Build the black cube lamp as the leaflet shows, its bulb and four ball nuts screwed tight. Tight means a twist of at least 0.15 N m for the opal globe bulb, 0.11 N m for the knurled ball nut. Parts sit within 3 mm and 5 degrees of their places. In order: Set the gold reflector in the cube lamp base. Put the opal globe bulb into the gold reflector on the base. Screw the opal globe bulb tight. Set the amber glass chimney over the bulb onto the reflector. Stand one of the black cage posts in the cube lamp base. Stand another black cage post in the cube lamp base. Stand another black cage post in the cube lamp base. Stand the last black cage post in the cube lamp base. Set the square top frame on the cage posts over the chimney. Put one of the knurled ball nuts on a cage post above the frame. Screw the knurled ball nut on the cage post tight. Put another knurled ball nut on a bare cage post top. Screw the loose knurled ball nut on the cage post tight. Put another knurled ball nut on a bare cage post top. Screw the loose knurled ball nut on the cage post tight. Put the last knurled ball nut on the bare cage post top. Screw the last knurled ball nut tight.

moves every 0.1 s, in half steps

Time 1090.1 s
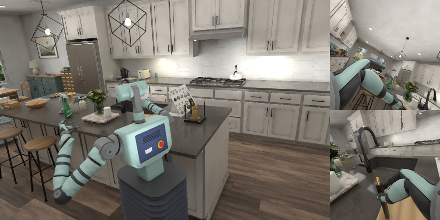C517 R417656759423560521526500596003t513526605i514547606m505536562e489643669 L340616574520506598588542479081t513510603i518411604m503411605e361673472

hold
Rt501511496i502489496m500500497
Rt501511497m500500497
hold
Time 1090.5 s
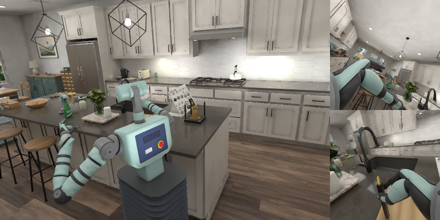C517 R417656759423560521526500596002t513527604i514547606m505536558e489643669 L340616574520506598588542479081t513510603i518411604m503411605e361673472

Rm500500497
R502494498
R502484498
R502470498m500500498
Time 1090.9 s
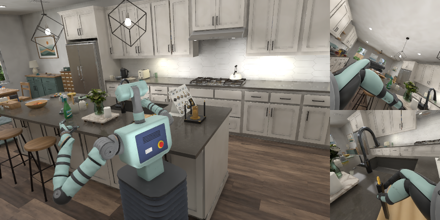C517 R417654759423560521526500596002t513527604i514547606m505536555e489643669 L340616574520506598588542479081t513510603i518411604m503411605e361673472

R502458496
R502450496
R502442496m500501499
R504434492
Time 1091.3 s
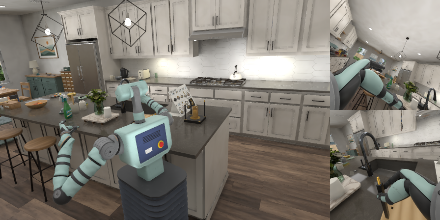C517 R417643759423560521526500596002t512527604i514547606m505537554e488638669 L340616574520506598588542479081t513510603i518411604m503411605e361673472

R520444467
R535460438
R548480422
R550492418e597506484
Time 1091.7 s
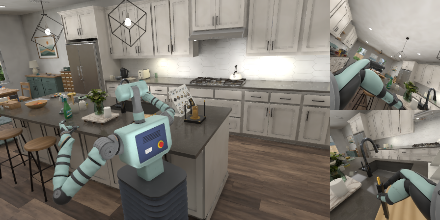C517 R425637746423560522527499596003t512527604i514547606m505537553e502639669 L340616574520506598588542479081t513510603i518411604m503411605e361673472

R541498424e583496484
R533498435e567492483
R524498453
R518498467
